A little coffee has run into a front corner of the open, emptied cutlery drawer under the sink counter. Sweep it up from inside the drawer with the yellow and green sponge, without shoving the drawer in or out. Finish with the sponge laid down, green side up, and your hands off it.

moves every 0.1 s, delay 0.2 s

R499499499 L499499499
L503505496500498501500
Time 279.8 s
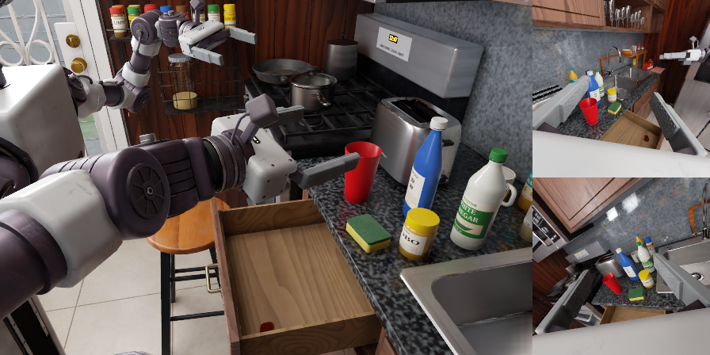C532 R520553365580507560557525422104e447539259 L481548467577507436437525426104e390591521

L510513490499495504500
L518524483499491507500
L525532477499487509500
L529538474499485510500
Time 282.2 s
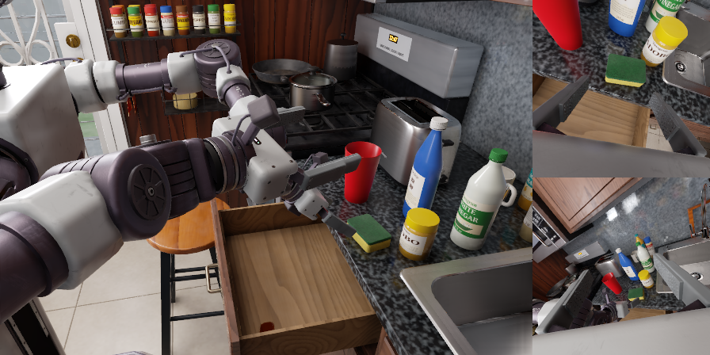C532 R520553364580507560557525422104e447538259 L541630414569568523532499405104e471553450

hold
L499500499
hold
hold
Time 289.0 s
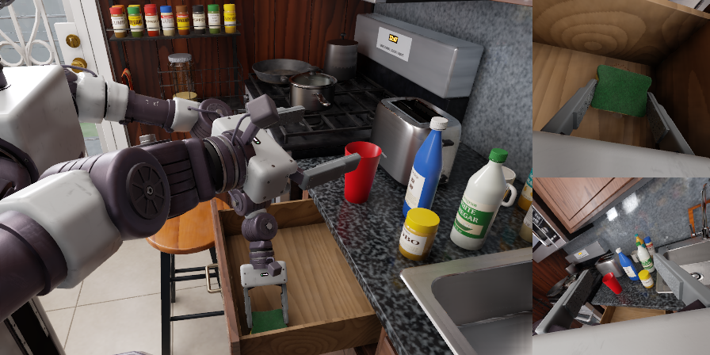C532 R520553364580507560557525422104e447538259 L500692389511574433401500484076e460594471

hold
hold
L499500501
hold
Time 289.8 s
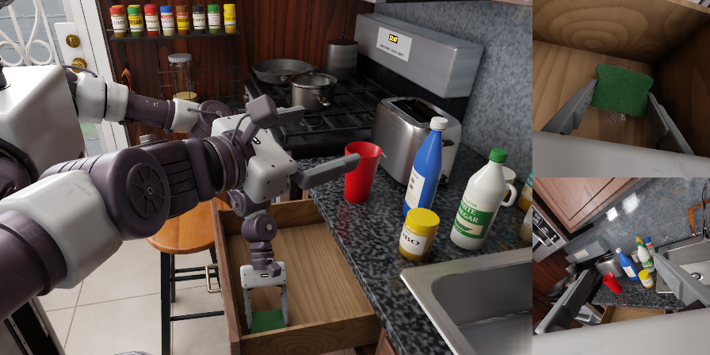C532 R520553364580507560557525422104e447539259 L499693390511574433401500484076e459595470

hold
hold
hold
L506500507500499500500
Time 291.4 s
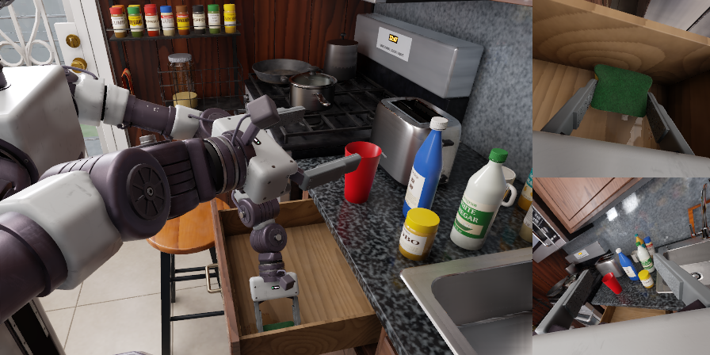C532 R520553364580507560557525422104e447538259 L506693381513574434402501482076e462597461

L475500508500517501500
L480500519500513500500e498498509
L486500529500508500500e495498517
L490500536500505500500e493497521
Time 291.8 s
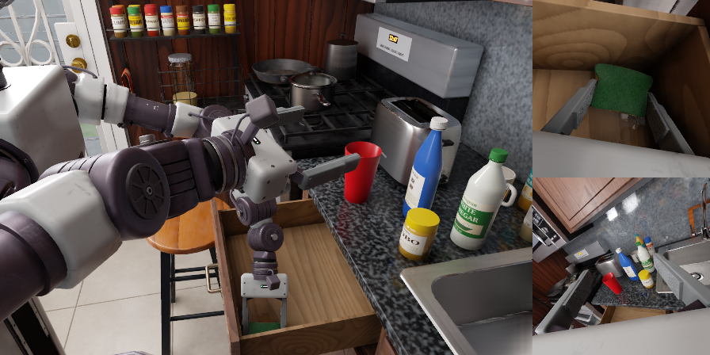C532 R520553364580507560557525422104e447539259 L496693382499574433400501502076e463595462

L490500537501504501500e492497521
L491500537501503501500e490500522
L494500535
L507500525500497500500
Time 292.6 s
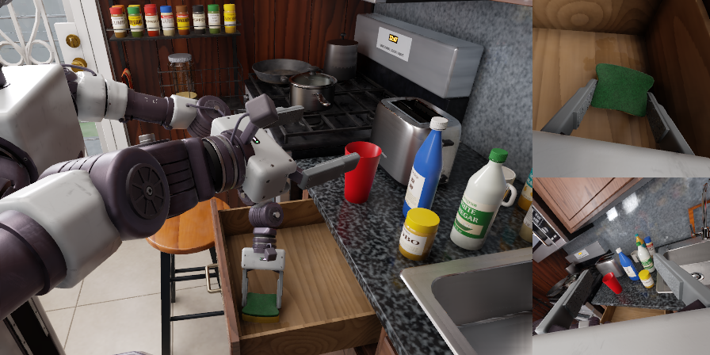C532 R520553365580507560557525422104e447538259 L497693404498574433400499502076e457594476

L523476529500485499500
L514470535500490499500
L509470533500494500500
L506476526500497500500
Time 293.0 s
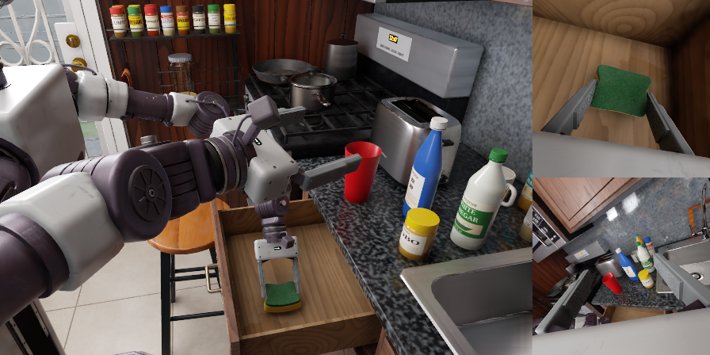C532 R520553364580507560557525422104e447539259 L508687411513574434402500482076e456593479

L504483518
L502491508499499500500
L500496503
L499499500500500500500
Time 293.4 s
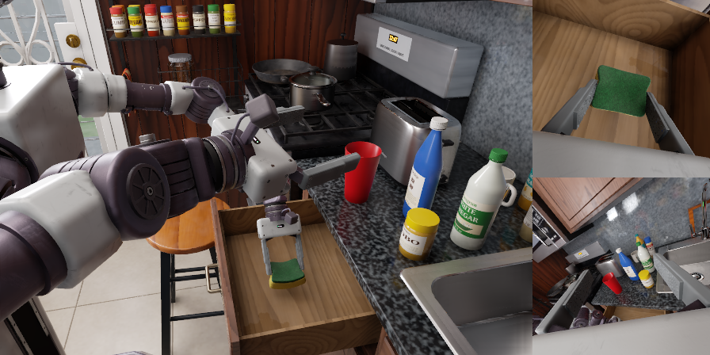C532 R520553364580507560557525422104e447539259 L511678420515574435403500478076e453585488

L499499500
hold
hold
L500490499500496500500
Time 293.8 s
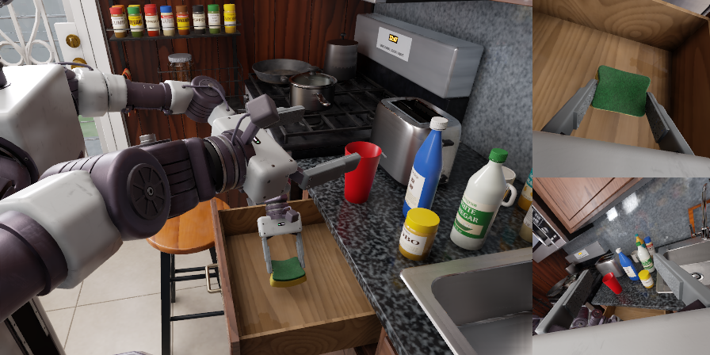C532 R520553364580507560557525422104e447539259 L511678420515574434403500477076e453585488

L502480498499491500500
L505469497499486499500
L505464496499483499500
L507459495499481499500
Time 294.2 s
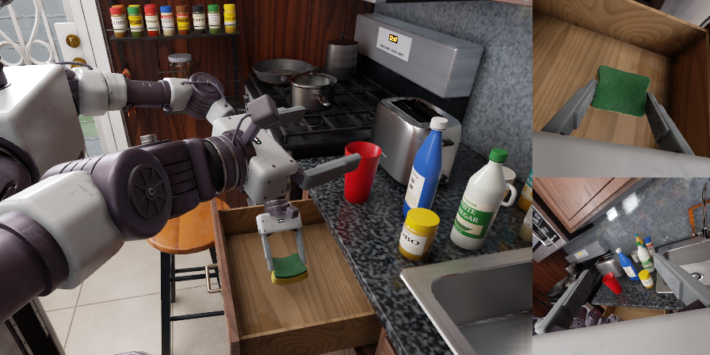C532 R520553364580507560557525422104e447539259 L512673420521574436405500470076e451583490

L507458495499481500500
L507458495499481500500
L506459495499481500500e499479505
L507459496499481499500
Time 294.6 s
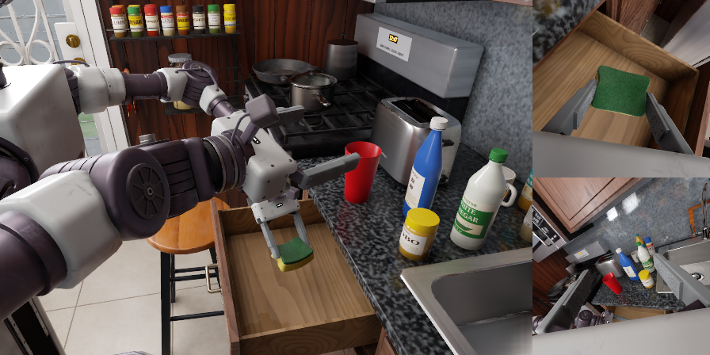C532 R520553364580507560557525422104e447539259 L515657418537573443416500446076e447577497

L508461497499481499500
L511465497499481499500
L514471497499481500500
L519479499500481500500
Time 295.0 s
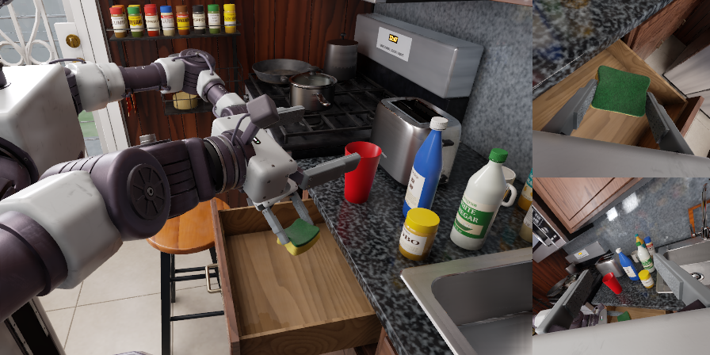C532 R520553364580507560557525422104e447539259 L518642416552572453433500426076e447569498

L523486500500481500500
L527492501500481500500
L530496502500481500500
L531498502500481500500e522494467
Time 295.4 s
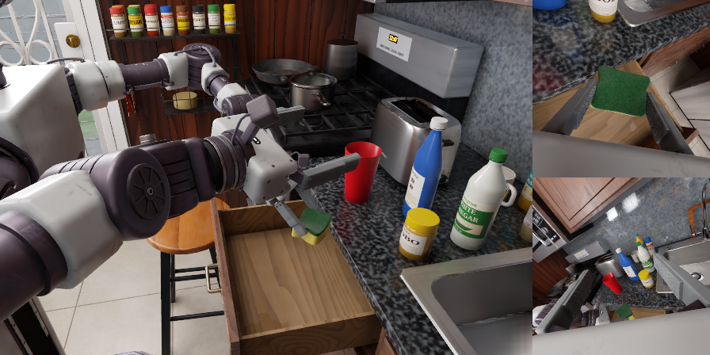C532 R520553364580507560557525422104e447539259 L526634416562571468455499411076e452564493

L532499502501480499500e522497463
L532499503501480499500e521500462
L531500503500480500500
L530502503500481500500
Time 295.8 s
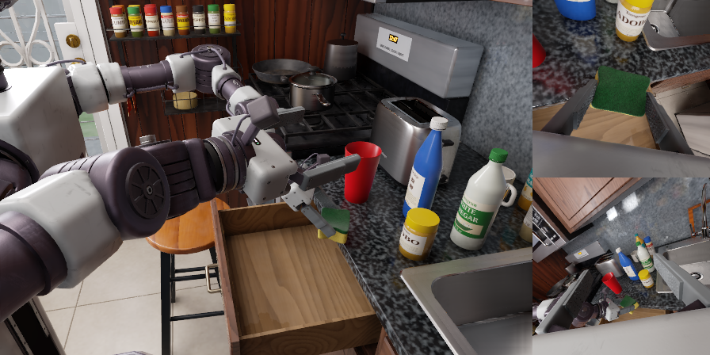C532 R520553364580507560557525422104e447539259 L540634417569571486480500402076e461562481

L529502503500481500500
L526508503501483500500
L522515504501486500500
L516518504500491500500
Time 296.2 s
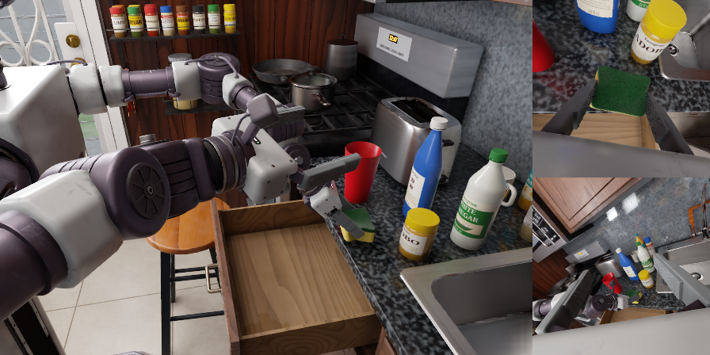C532 R520553364580507560557525422104e447538259 L552635418570572504506499400076e468563465

L509516504500494499500
L503510503
hold
L499500501
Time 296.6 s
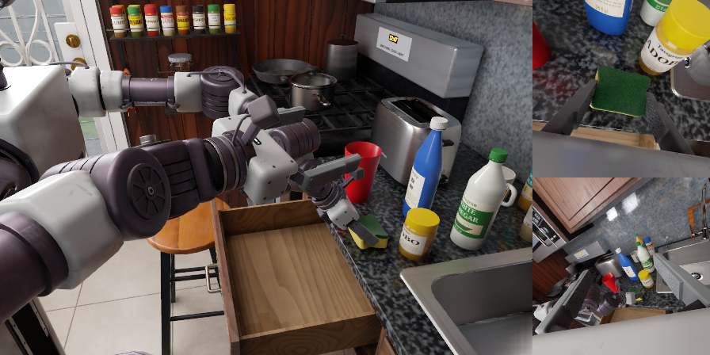C532 R520553364580507560557525422104e447538259 L559641419569571513519500402076e470568454

hold
hold
L499500501500500500528
hold
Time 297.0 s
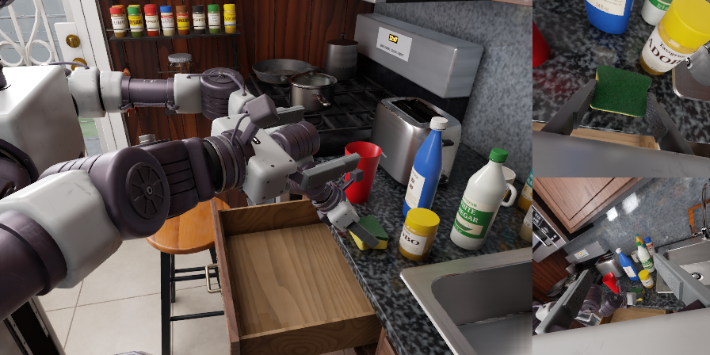C532 R520553364580507560557525422104e447538259 L559642419569571513519500402076e470569454

hold
hold
hold
hold
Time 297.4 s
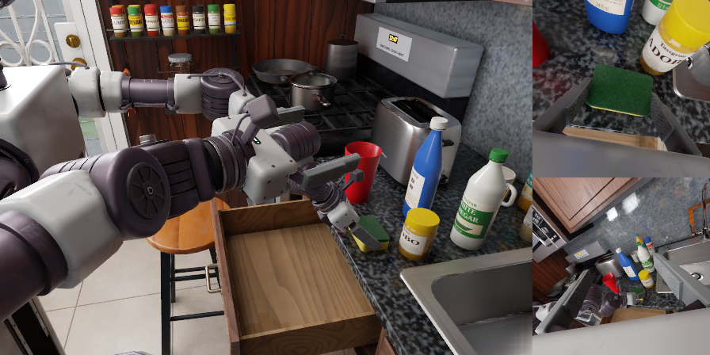C532 R520553364580507560557525422104e447538259 L559642419569571513519500402095e470569454

hold
hold
L494494500
L488487499
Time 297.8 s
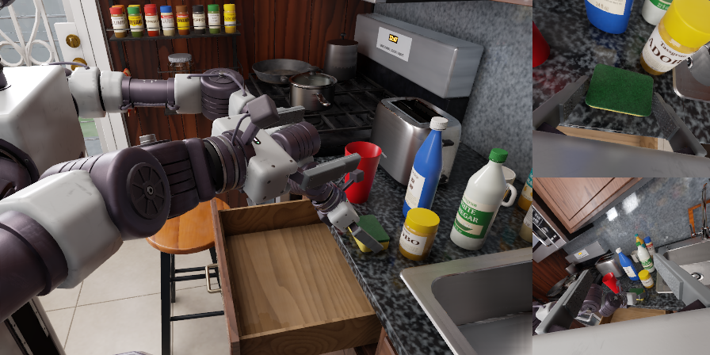C532 R520553364580507560557525422104e447538259 L559642419569571513519500402104e470569454

L479479497
L471473496
L464468494
L461464494e497475506
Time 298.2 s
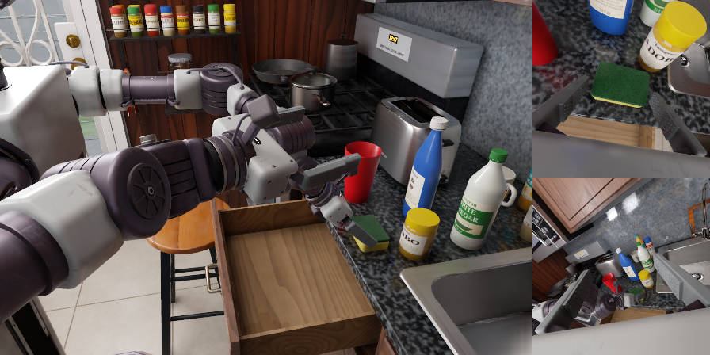C532 R520553364580507560557525422104e447538259 L553637418569571513519500402104e470567456

L462466493e498465499
L466469494e498459493
L471475496e497461491
L478482497e496467492
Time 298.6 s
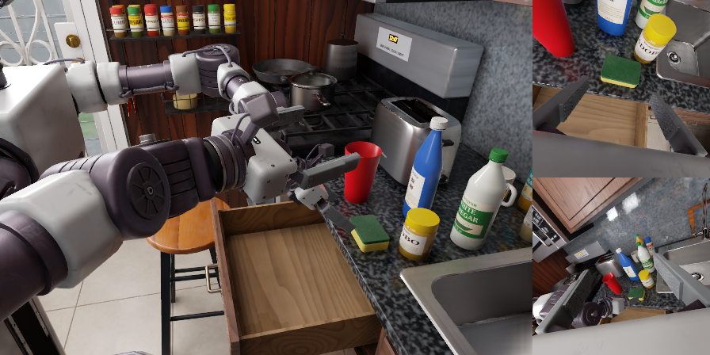C532 R520553364580507560557525422104e447538259 L539623415570571513518500402104e469557459

L486489499e497477493
hold
hold
hold
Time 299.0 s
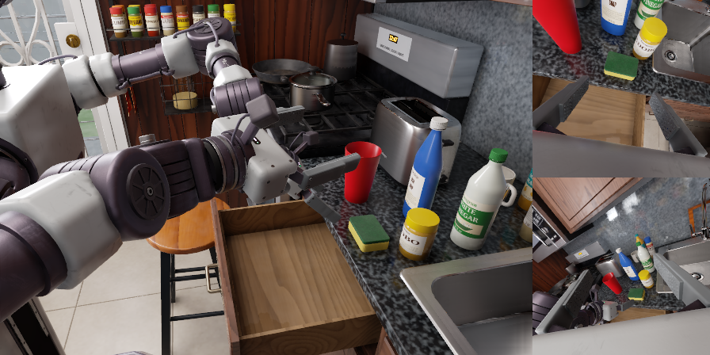C532 R520553364580507560557525422104e447538259 L532617413569571513519500402104e468543457

hold
hold
hold
L498499501
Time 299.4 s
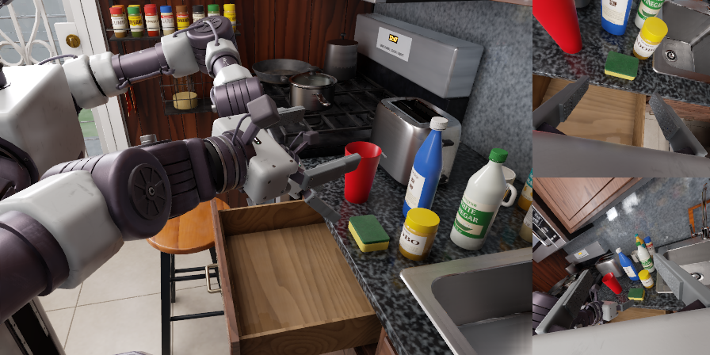C532 R520553364580507560557525422104e447538259 L532617414569571513519500402104e468543456

hold
hold
hold
hold
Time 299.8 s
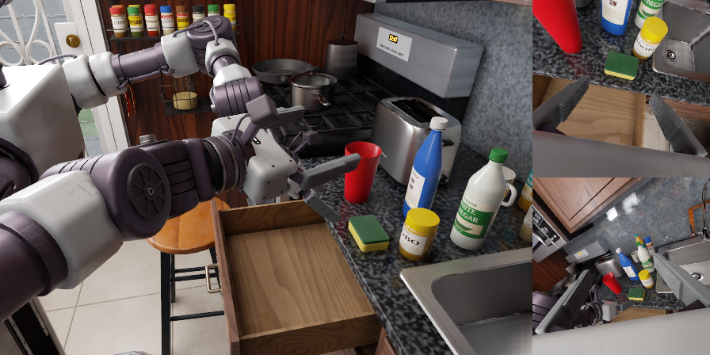C532 R520553364580507560557525422104e447538259 L532617414569571513519500402104e467543456

hold
hold
hold
hold
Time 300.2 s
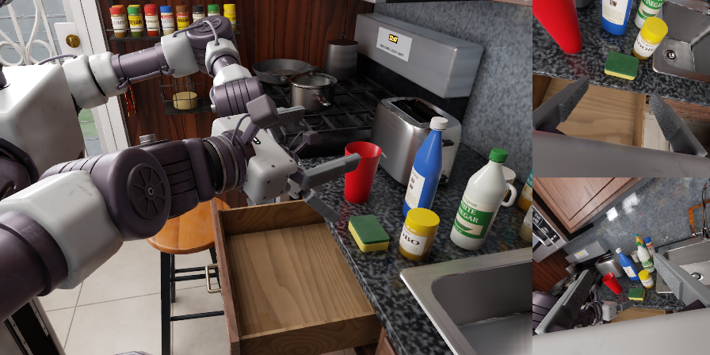C532 R520553364580507560557525422104e447538259 L532617414569571513519500402104e467543456

hold
hold
hold
hold
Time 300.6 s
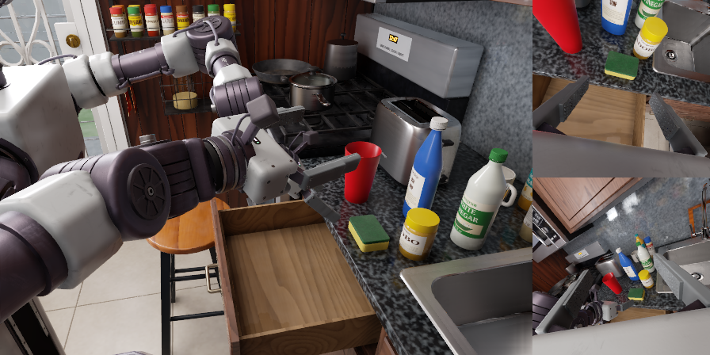C532 R520553364580507560557525422104e447538259 L532617414569571513519500402104e467543456

done
